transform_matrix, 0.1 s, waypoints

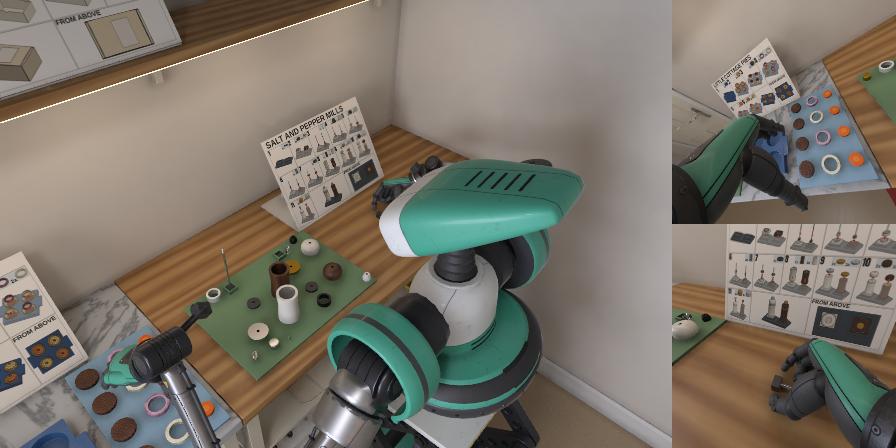R 513 -407 27, -3 60 -80, 100 4 0, 25, tips 15 19 124, 16 74 126, 6 44 74, -10 40 66, -22 39 59. L 342 480 239, 0 0 -100, -96 -26 0, 96, tips 15 12 123, 21 -106 124, 4 -106 125, -13 -107 122, -28 -104 102. Base. Camera -231 600 1037, 52 -55 -65, -73 -69 0
right matrix: -0.032 0.999 -0.028 0.513 0.801 0.042 0.597 -0.407 0.597 -0.003 -0.802 0.027; gripper: 0.025; thumb: 0.015 0.019 0.124; index: 0.016 0.074 0.126; middle: 0.006 0.044 0.074; ring: -0.010 0.040 0.066; little: -0.022 0.039 0.059
left matrix: 0.265 -0.964 0.001 0.342 -0.964 -0.265 -0.003 0.480 0.004 -0.001 -1.000 0.239; gripper: 0.096; thumb: 0.015 0.012 0.123; index: 0.021 -0.106 0.124; middle: 0.004 -0.106 0.125; ring: -0.013 -0.107 0.122; little: -0.028 -0.104 0.102
base: 0.000 0.000 0.000

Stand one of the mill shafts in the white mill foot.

right matrix: -0.031 0.999 -0.027 0.513 0.797 0.041 0.603 -0.406 0.603 -0.002 -0.797 0.027; gripper: 0.024; thumb: 0.016 0.019 0.124; index: 0.016 0.074 0.125; ring: -0.010 0.040 0.065; little: -0.021 0.040 0.059
left matrix: 0.261 -0.965 -0.005 0.342 -0.965 -0.261 -0.006 0.480 0.004 0.006 -1.000 0.240
base: 0.000 0.001 0.000
